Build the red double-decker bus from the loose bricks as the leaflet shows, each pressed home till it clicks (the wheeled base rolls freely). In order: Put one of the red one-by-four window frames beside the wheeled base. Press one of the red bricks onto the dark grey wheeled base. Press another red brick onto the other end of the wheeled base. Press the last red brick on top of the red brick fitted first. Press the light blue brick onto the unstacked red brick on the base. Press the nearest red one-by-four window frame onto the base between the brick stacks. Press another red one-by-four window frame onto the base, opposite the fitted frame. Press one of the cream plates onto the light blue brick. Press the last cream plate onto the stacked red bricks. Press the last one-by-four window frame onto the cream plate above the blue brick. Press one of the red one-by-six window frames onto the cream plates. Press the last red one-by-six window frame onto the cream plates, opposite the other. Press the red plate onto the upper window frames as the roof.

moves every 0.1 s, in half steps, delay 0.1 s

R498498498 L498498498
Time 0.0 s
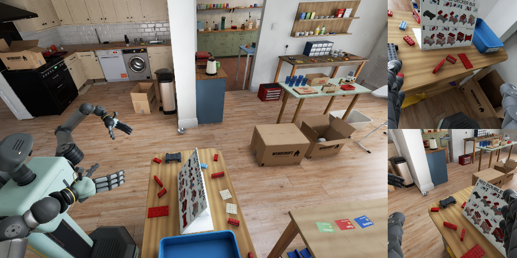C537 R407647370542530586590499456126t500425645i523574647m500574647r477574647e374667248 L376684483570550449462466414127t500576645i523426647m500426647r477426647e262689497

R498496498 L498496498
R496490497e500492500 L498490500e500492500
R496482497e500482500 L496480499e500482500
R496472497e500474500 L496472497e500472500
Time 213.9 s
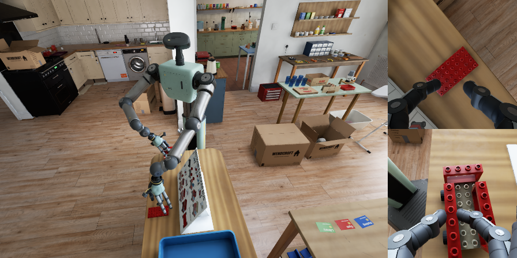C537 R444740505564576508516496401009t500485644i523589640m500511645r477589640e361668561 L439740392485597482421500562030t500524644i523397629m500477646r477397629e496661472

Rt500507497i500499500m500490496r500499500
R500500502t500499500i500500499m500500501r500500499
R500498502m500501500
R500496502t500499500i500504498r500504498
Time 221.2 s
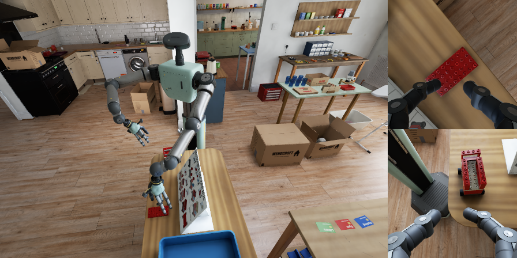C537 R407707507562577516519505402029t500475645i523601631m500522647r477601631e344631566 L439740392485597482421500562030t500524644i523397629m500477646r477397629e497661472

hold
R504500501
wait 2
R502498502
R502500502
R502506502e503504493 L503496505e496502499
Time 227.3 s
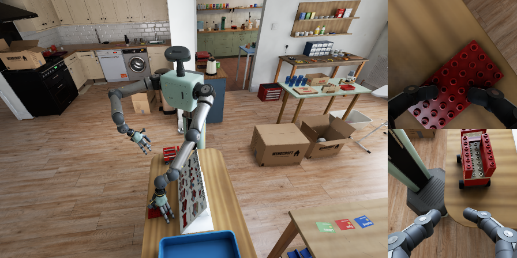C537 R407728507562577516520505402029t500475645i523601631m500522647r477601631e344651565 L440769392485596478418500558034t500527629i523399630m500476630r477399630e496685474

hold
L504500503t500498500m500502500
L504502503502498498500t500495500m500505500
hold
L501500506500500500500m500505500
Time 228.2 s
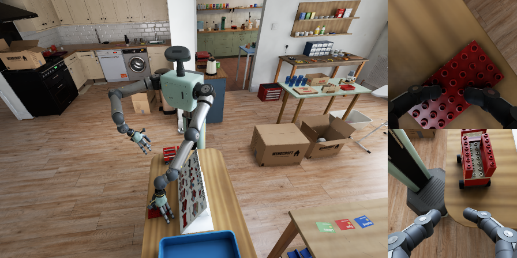C537 R407728507562577516520505402029t500475645i523601631m500522647r477601631e344651565 L440770392485597479418500557026t500523629i523398629m500480631r477399630e494683473

Lt500497499i500506505m500506498r500506505
Li500506505r500507505
Li500506505r500506505
Li500507505r500506505
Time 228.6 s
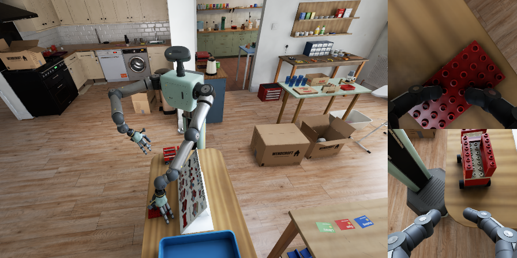C537 R407728507562577516520505402029t500475645i523601631m500522647r477601631e344651565 L440770391485597479418500557026t500524628i523404634m500480631r477402634e494683473

Li500507504r500506505
hold
L503496505i500505503r500505503
L503492505i500506503
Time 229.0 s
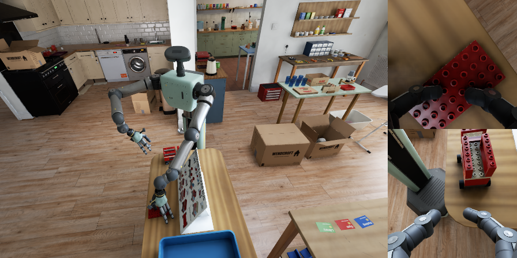C537 R407728507562577516520505402029t500475645i523601631m500522647r477601631e344651565 L440770391486597479418501557026t500524629i523412640m500481631r477404635e494683473

L503486507
L503480507r500507504
L503474505t500498499i500499500m500504498r500507504
L503468505i500496498m500503498r500504503e503490493
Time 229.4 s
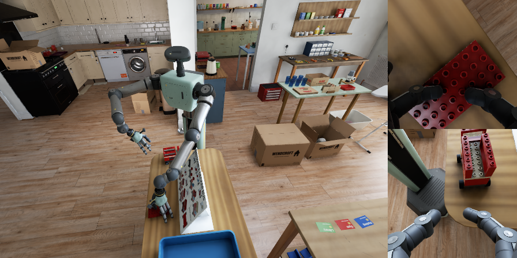C537 R407728507562577516520505402029t500475645i523601631m500522647r477601631e344651565 L440768392486597479418500557026t500524629i523417643m500481631r477409638e496684473

L503462505i500495497r500500501
L503458505i500495497r500497499
L503464507r500498498
L503472505i500497498m500503499r500495496
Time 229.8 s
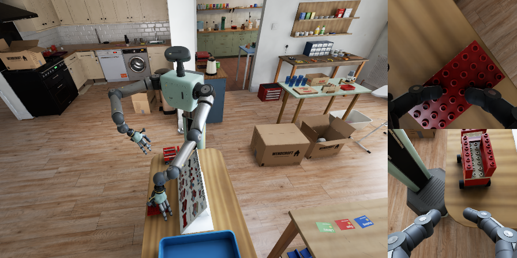C537 R407728507562577516520505402029t500475645i523601631m500522647r477601631e344651565 L440761392485597479418500557026t500524629i523413640m500481631r477411640e498685473

L502482502
Lr500499499
hold
hold
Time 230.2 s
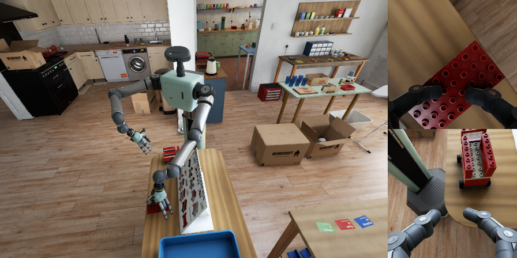C537 R407728507562577516519505402029t500475645i523601631m500522647r477601631e344651565 L440757392485597479418500557026t500524629i523410638m500481631r477408637e499684472

hold
R502498502
R502490502e503490494 L501488504e494484499
R502474502e503474494 L501472504e494466499
R502456502e503460494 L503456505e496452497
R502448502e503454494 L503446505e496450497
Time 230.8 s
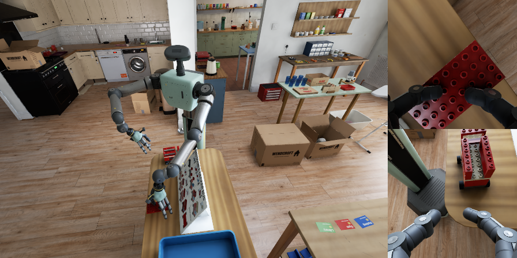C537 R407725507562577516520505402029t500475645i523601631m500522647r477601631e344648565 L440754391485597479418500557026t500524629i523410638m500481631r477409638e499682473

R502446502e503454494 L503444505e494450497
R502452502e503456494 L501450504e494450497
R502460502e503460494 L501458504e494452497
R502470502e503464493 L502468502e494452499
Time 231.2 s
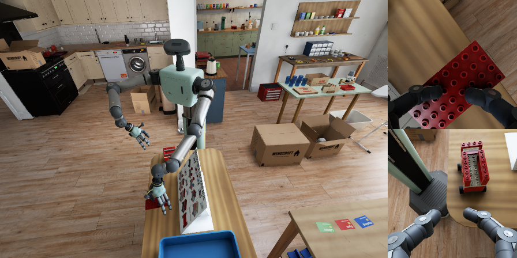C537 R407715507562577516520505402029t500475645i523601631m500522647r477601631e344639565 L440743392485597479418500557026t500524629i523410638m500481631r477409638e499673472

R502484502 Le492466498
R502496502
hold
L501494504
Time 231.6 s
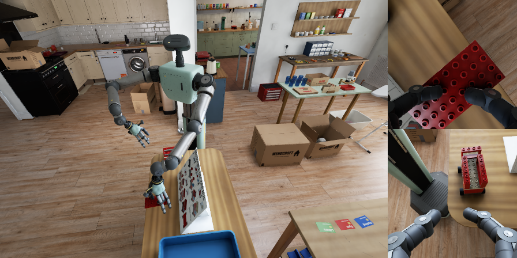C537 R407711507562577516519505402029t500475645i523601631m500522647r477601631e344634565 L440740392485597479418500557026t500524629i523410638m500481631r477409638e499667473

hold
hold
Le493506507
L504496503e491520517
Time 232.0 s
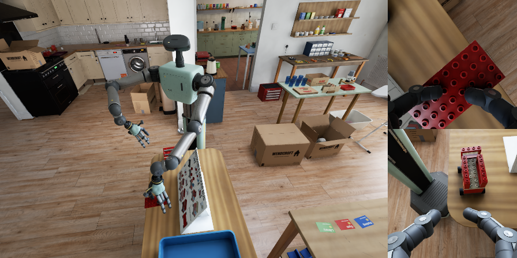C537 R407711507562577516520505402029t500475645i523601631m500522647r477601631e344634565 L440740392485597479418500557026t500524629i523410638m500481631r477409638e499667473

Le488526522
Le486524522
L502498502498500500500e484520519
Le484514517
